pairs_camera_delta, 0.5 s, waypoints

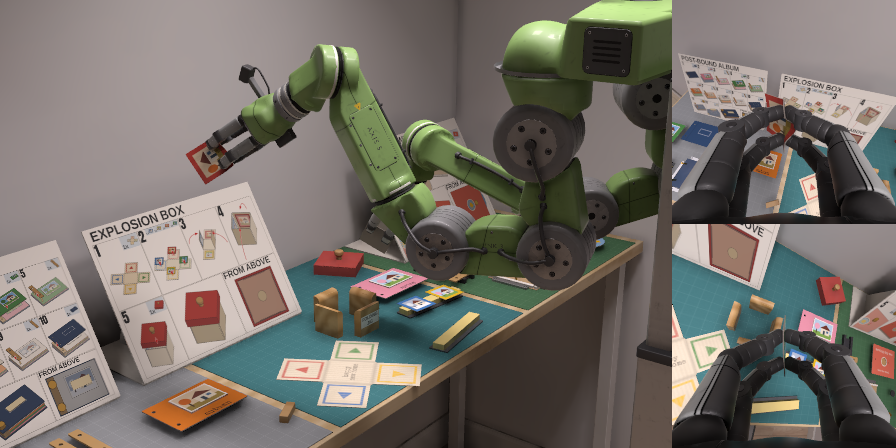R 88 13 1915, -31 61 73, 39 -62 68, 0, tips 18 -6 146, 18 6 146, -18 6 146, -18 -6 146. L -188 -118 1596, -73 44 52, 43 -29 85, 0, tips 18 6 146, 18 -6 145, -18 -5 145, -18 6 146. Base. Camera 833, -1 -95 -32

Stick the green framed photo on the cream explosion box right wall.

R: position x=-45 y=+129 z=-47 rotation rx=+0.8 ry=+4.0 rz=-25.7 grip=+1 thumb thumb_x=+0 thumb_y=+12 thumb_z=-6 index index_x=+0 index_y=-15 index_z=-7 middle middle_x=+0 middle_y=-18 middle_z=-10 ring ring_x=+0 ring_y=+17 ring_z=-9 | L: position x=-1 y=+1 z=+0 rotation rx=+0.1 ry=+0.1 rz=+0.0 thumb thumb_x=+0 thumb_y=-15 thumb_z=-8 index index_x=+0 index_y=+17 index_z=-9 middle middle_x=+1 middle_y=+15 middle_z=-7 ring ring_x=+0 ring_y=-16 ring_z=-8 | base forward=+0 left=+0 turn_left=+0.0
